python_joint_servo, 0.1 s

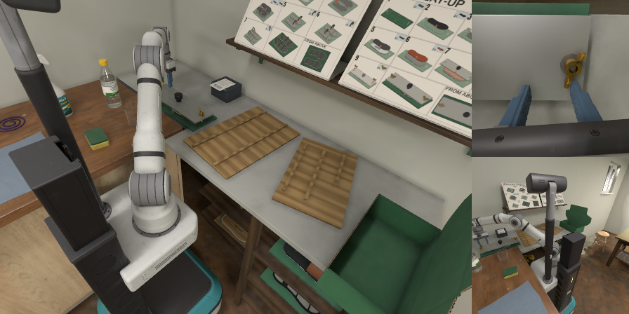R joints -50 44 58 0 78 44, 495 519 76, 1 0 -100, -10 99 0, 48. Torso joints 408. Base. Camera -182 -516 711, 57 46 -68, 68 -73 8
arm.servo_j([-0.875, 0.766, 1.015, -0.004, 1.355, 0.771])
arm.gripper.move(0.048)
torso.move(0.408)
base.move(0.000, 0.000, 0.000)

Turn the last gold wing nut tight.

arm.servo_j([-0.877, 0.686, 1.158, -0.013, 1.292, 0.716])
